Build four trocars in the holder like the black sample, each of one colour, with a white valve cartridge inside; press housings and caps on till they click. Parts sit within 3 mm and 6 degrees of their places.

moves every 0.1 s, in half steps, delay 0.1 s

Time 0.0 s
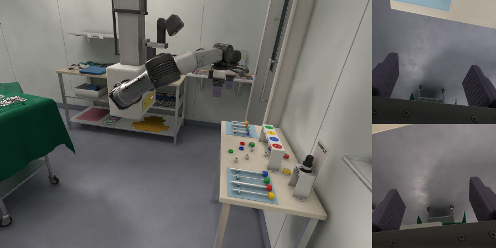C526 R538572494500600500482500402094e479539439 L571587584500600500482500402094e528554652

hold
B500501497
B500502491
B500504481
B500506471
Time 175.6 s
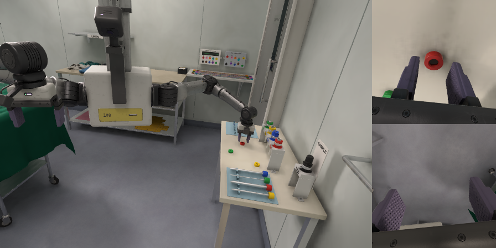C526 R397572390500600500402500482094e325539426 L597660539500600500599500483041e539588591

L500526500
L500514500
hold
hold
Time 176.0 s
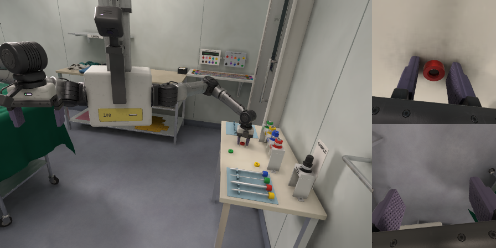C526 R397572390500600500402500482094e325539426 L597664539500600500599500483041e540589590

hold
L500500500500500500460
L500500500500500500460
L500500500500500500460
hold
L500500500500500500467
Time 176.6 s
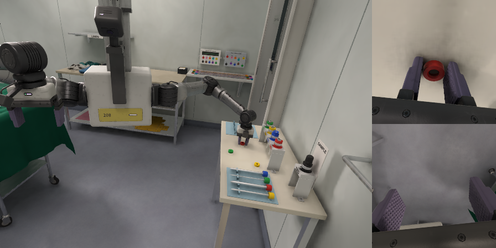C526 R397572390500600500402500482094e325539426 L597664539500600500599500483029e540589590

hold
hold
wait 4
L502478496e498496502
L501454490e498488502
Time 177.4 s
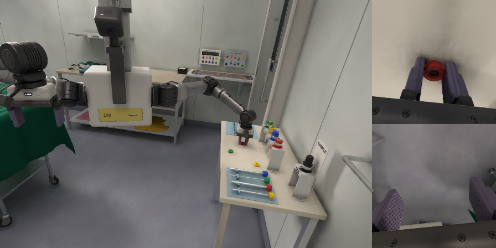C526 R397572390500600500402500482094e325539426 L597664539500600500599500483028e540589590

L503432470e504482498
L507422447e521480484
Re498500500 L509416431e530480473
Re502500500 L509412427e533480467
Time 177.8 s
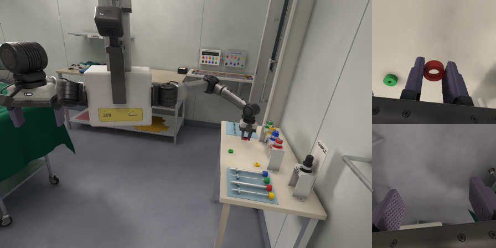C526 R397572391500600500402500482094e325539426 L598650531500600500599500483028e542586589

L511412427e536480462
L515416426e540484456
L523420423e545488447
L530426421e552494435
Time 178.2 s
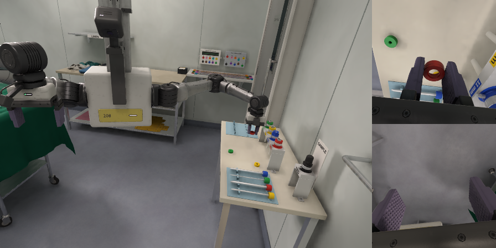C526 R397572390500600500402500482094e325539426 L601632516500600500599500483028e549582581

L544434417
L554446418
L564456419
L569466425
